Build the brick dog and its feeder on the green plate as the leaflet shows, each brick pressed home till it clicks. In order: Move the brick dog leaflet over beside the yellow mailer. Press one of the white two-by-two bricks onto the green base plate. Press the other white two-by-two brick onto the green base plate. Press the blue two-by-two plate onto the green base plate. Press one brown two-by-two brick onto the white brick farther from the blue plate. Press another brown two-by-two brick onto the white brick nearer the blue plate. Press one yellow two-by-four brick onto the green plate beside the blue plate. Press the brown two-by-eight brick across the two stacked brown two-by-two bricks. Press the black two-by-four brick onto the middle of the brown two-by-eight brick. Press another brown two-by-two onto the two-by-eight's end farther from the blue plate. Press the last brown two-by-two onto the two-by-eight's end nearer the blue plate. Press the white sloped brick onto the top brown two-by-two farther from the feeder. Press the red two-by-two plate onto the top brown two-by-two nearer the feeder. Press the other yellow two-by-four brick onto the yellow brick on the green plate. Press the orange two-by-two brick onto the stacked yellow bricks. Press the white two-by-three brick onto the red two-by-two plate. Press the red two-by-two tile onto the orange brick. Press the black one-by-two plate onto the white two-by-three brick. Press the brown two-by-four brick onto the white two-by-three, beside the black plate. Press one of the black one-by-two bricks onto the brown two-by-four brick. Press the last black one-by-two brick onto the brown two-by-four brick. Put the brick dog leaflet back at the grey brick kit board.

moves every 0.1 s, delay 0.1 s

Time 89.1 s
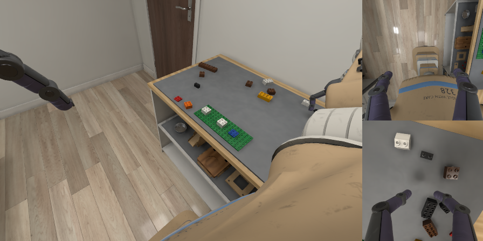C548 R646611361500600499575499434047t500468646i500532646e603529324 L450529270500600500578500562126t500575646i500426647e441470208 E462548

B468474498
B472477498
B479483498
B489491499
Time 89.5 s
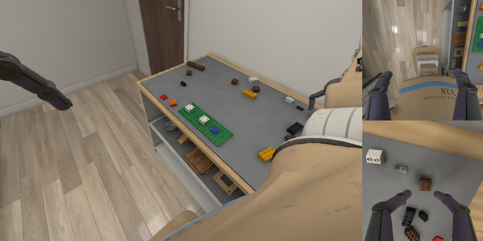C547 R644612362500600499575500434047t500468646i500532646e600529325 L449529270500600500578500562126t500575646i500426647e439470209 E462548

hold
hold
hold
hold
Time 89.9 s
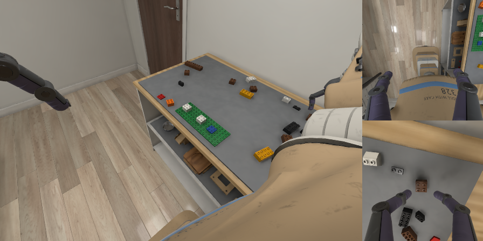C548 R645611362500600499575500434047t500468646i500532646e603528324 L449529270500600500578500562126t500575646i500426647e442470208 E462548

hold
R500498498
hold
hold
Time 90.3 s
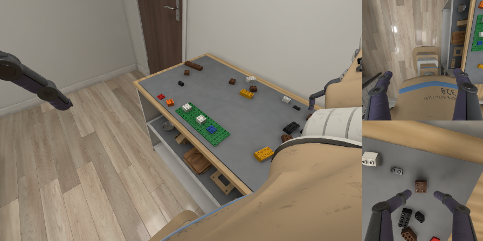C547 R645611362500600499575500434047t500468646i500532646e603529324 L449529270500600500578500562126t500575646i500426647e442470208 E462548

hold
R498502499
R497507500
R497514500
